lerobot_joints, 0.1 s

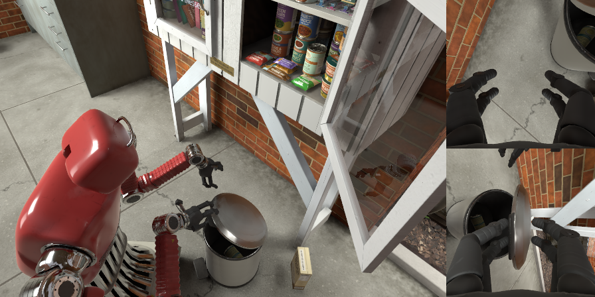R joints 62 8 -83 121 -2 -77 62, 445 184 513, 57 58 -59, 55 27 79, 38, tips 18 -27 146, 18 27 146, -18 27 146, -18 -27 146. L joints 13 7 30 126 11 -93 50, 448 467 401, 37 20 -91, -24 -92 -30, 81, tips 19 48 147, 18 -48 147, -18 -48 147, -18 48 146. Torso joints 78. Camera 524 -444 1522, -3 71 -71, 100 5 1
{"right_j1.pos": 61.9, "right_j2.pos": 8.2, "right_j3.pos": -83.5, "right_j4.pos": 121.5, "right_j5.pos": -2.5, "right_j6.pos": -77.2, "right_j7.pos": 61.7, "right_grip.pos": 30, "right_thumb_x.pos": 18.4, "right_thumb_y.pos": -27.3, "right_thumb_z.pos": 146.3, "right_index_x.pos": 18.4, "right_index_y.pos": 27.0, "right_index_z.pos": 146.4, "right_middle_x.pos": -18.4, "right_middle_y.pos": 27.1, "right_middle_z.pos": 146.5, "right_ring_x.pos": -18.4, "right_ring_y.pos": -27.1, "right_ring_z.pos": 146.3, "left_j1.pos": 13.4, "left_j2.pos": 6.8, "left_j3.pos": 30.1, "left_j4.pos": 126.4, "left_j5.pos": 11.3, "left_j6.pos": -92.7, "left_j7.pos": 50.0, "left_grip.pos": 64, "left_thumb_x.pos": 18.5, "left_thumb_y.pos": 48.3, "left_thumb_z.pos": 146.6, "left_index_x.pos": 18.4, "left_index_y.pos": -48.3, "left_index_z.pos": 146.6, "left_middle_x.pos": -18.4, "left_middle_y.pos": -48.3, "left_middle_z.pos": 146.6, "left_ring_x.pos": -18.4, "left_ring_y.pos": 48.3, "left_ring_z.pos": 146.4, "t1.pos": 78.1}

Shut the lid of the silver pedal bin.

{"right_j1.pos": 58.6, "right_j2.pos": 9.9, "right_j3.pos": -88.4, "right_j4.pos": 119.8, "right_j5.pos": -9.8, "right_j6.pos": -75.5, "right_j7.pos": 63.0, "right_grip.pos": 30, "right_thumb_x.pos": 18.4, "right_thumb_y.pos": -27.2, "right_thumb_z.pos": 146.3, "right_index_x.pos": 18.4, "right_index_y.pos": 27.2, "right_index_z.pos": 146.1, "right_middle_x.pos": -18.4, "right_middle_y.pos": 27.2, "right_middle_z.pos": 146.1, "right_ring_x.pos": -18.4, "right_ring_y.pos": -26.9, "right_ring_z.pos": 146.1, "left_j1.pos": 13.4, "left_j2.pos": 6.8, "left_j3.pos": 30.1, "left_j4.pos": 126.4, "left_j5.pos": 11.3, "left_j6.pos": -92.6, "left_j7.pos": 50.0, "left_grip.pos": 65, "left_thumb_x.pos": 18.5, "left_thumb_y.pos": 48.8, "left_thumb_z.pos": 146.7, "left_index_x.pos": 18.4, "left_index_y.pos": -49.3, "left_index_z.pos": 146.4, "left_middle_x.pos": -18.4, "left_middle_y.pos": -48.7, "left_middle_z.pos": 146.5, "left_ring_x.pos": -18.4, "left_ring_y.pos": 48.7, "left_ring_z.pos": 146.3, "t1.pos": 78.5}
